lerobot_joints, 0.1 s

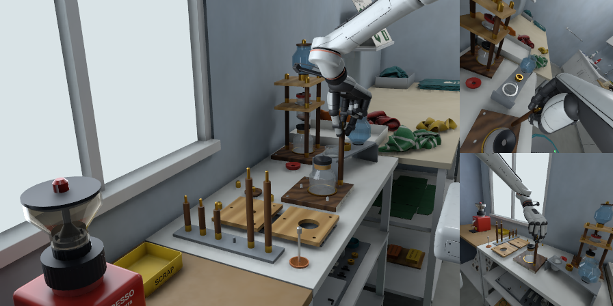R joints 12 11 111 -63 79 93, 515 -231 214, 2 -1 -100, -28 -96 0, 5, tips 21 52 176, 35 79 178, 8 78 177, -15 61 80, -32 60 72. Torso joints 531. Base. Camera 121 1099 593, 50 -81 -31, -86 -51 -5
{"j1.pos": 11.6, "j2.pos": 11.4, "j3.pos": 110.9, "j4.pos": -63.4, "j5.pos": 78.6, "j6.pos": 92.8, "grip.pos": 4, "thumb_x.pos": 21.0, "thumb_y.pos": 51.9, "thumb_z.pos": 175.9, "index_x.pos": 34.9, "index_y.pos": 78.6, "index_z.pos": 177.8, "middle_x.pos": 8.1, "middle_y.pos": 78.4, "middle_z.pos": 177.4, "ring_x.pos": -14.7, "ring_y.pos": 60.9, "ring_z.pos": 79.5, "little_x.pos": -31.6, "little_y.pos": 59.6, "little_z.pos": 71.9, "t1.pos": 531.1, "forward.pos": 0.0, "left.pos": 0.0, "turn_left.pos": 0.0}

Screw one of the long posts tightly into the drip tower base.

{"j1.pos": 12.4, "j2.pos": 21.1, "j3.pos": 97.6, "j4.pos": -62.6, "j5.pos": 99.9, "j6.pos": 99.3, "grip.pos": 0, "thumb_x.pos": 23.2, "thumb_y.pos": 67.3, "thumb_z.pos": 171.0, "index_x.pos": 32.1, "index_y.pos": 68.7, "index_z.pos": 174.1, "middle_x.pos": 7.9, "middle_y.pos": 70.0, "middle_z.pos": 173.5, "ring_x.pos": -14.6, "ring_y.pos": 60.9, "ring_z.pos": 79.3, "little_x.pos": -31.0, "little_y.pos": 59.6, "little_z.pos": 71.8, "t1.pos": 531.1, "forward.pos": 0.0, "left.pos": 0.0, "turn_left.pos": 0.0}
